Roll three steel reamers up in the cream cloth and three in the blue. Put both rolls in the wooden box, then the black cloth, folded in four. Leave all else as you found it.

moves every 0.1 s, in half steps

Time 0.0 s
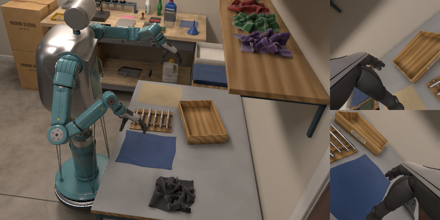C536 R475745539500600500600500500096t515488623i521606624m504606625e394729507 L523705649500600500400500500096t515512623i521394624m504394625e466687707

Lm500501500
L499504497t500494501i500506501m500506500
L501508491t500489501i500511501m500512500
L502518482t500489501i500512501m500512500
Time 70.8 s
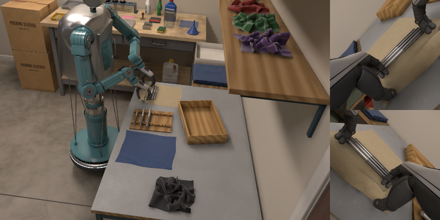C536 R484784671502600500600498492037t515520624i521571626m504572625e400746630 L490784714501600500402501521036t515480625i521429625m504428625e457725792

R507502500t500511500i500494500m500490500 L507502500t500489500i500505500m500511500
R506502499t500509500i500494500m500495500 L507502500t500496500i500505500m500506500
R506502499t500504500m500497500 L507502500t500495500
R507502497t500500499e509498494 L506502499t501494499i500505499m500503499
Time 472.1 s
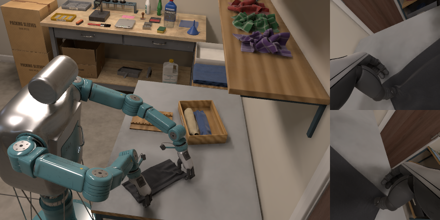C536 R492782461496600505562507422036t515521624i521573626m504572625e454703417 L542782501496600506437493578037t515479624i521427625m504427625e473721559

R506500490494500494500 L508500491493500493500
R506500490494500494500i500499500 L507500493494500494500
R506500490493500496500 L507500493493500496500
R507500493495500497500 L506500490495500497500
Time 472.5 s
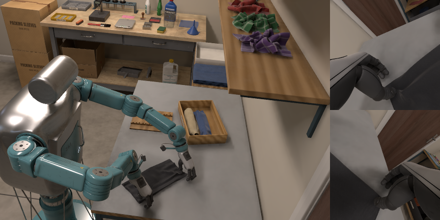C536 R494782459500600499563500422036t515521625i521572626m504572625e454703417 L544782498500600500437500578037t515479624i521427625m504427625e473722560

R506498494497500498500 L505498491498500496500
R503496495498500496500 L503494495498500496500
R501490498e502488504 L503490499497500498500
R500484500498500499500 L502484501
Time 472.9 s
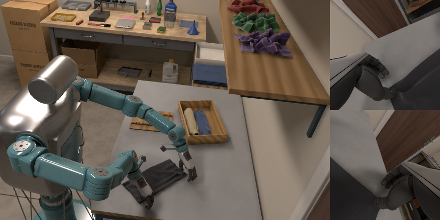C536 R495781458502600498562497422036t515521625i521572626m504572625e454702418 L545781497502600497437503578037t515479624i521427625m504427625e473723560

R498474503 L498474503
R494468506 L494468506
R497478505 L495478504
R499492502
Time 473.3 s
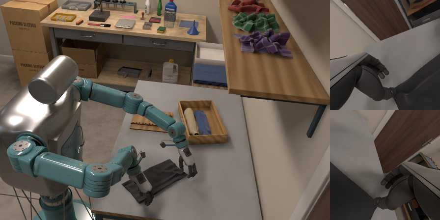C536 R494776459502600497563496422036t515521625i521572626m504572625e454699417 L544776498502600497437504578037t515479624i521427625m504427625e474721563

hold
L500500500
Rt500498500i500502500m500502501 L499500502t500503500i500497500m500497500e502492501
R503500499500498500500t500492500i500508500m500508501 L495500504500498500500t500508500i500491500m500491500
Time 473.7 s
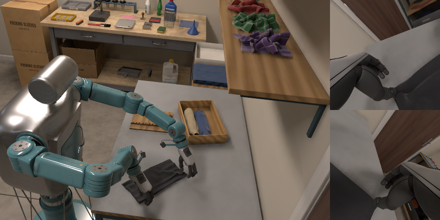C536 R494776458502600497562496422036t515521625i521572626m504573625e454699417 L544776498502600497437503578038t515480624i521427625m504427625e474720563

R506498499500494500500t500487500i500513500m500513500 L491498506500496500500t500513500i500487500m500486500
R508496498501488498500t500487500i500513500m500512500 L486498510499490502500t500512500i500488500
R511494497502484497500 L482494514498486503500i500493500
R512494496504480498500m500503500 L475492517497482505500
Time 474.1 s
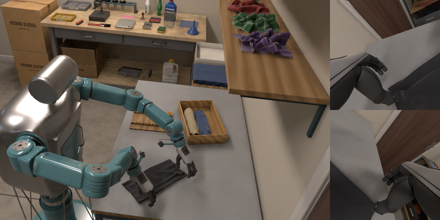C536 R496775458503600498568496427064t515507625i521587626m504586626e454698416 L541775500501600497432504573065t515493624i521413625m504413626e473719569

R515492498504476498500 L471492520495480504500m500499500
R518492497505472496500 L466492521495478504500
R522492499505470496500 L464492520495476504500
R521492501505468496500e487486475 L462492519495472504500
